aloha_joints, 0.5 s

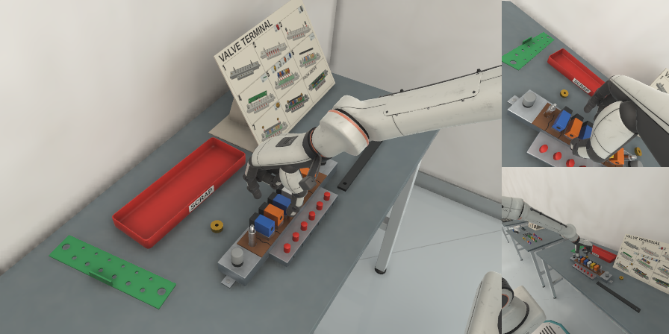R joints 0 5 119 -14 21 6, 629 8 928, 1 -1 -100, 100 -7 1, 42, tips 21 23 176, 21 110 178, 9 62 105, -14 57 94, -30 56 84. Torso joints 449. Base. Camera 310 626 1695, 37 -62 -69, -86 -51 -1
[0.004, 0.091, 2.082, -0.243, 0.368, 0.098, 0.31, 0.021, 0.023, 0.176, 0.021, 0.110, 0.178, 0.009, 0.062, 0.105, -0.014, 0.057, 0.094, -0.030, 0.056, 0.084, 0.449, 0.000, 0.000, 0.000]

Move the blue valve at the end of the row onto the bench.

[-0.082, 0.113, 2.054, -0.382, 0.389, 0.292, 0.31, 0.021, 0.023, 0.176, 0.021, 0.110, 0.178, 0.008, 0.062, 0.105, -0.014, 0.057, 0.094, -0.030, 0.056, 0.084, 0.449, 0.000, 0.000, 0.000]
